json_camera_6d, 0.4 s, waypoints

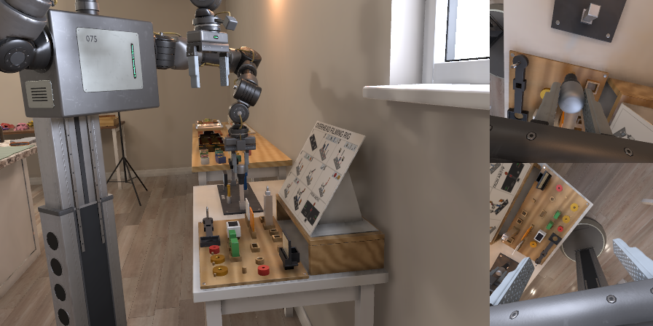R -86 -203 1028, 4 98 20, -54 19 -82, 110. L -15 23 1512, 4 98 20, 99 -6 11, 30. Base. Camera 512, -4 -98 -20
{"right": {"position": [-0.086, -0.203, 1.028], "rotation": [0.843, 0.072, -0.533, -0.536, 0.192, -0.822], "gripper": 0.110}, "left": {"position": [-0.015, 0.023, 1.512], "rotation": [-0.123, -0.192, 0.974, 0.992, -0.063, 0.112], "gripper": 0.030}, "base": [0.000, 0.000, 0.000]}

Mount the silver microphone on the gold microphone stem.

{"right": {"position": [-0.086, -0.203, 1.028], "rotation": [0.843, 0.072, -0.533, -0.536, 0.192, -0.822], "gripper": 0.110}, "left": {"position": [-0.056, 0.000, 1.660], "rotation": [-0.131, -0.197, 0.972, 0.990, -0.071, 0.119], "gripper": 0.000}, "base": [0.000, 0.000, 0.000]}
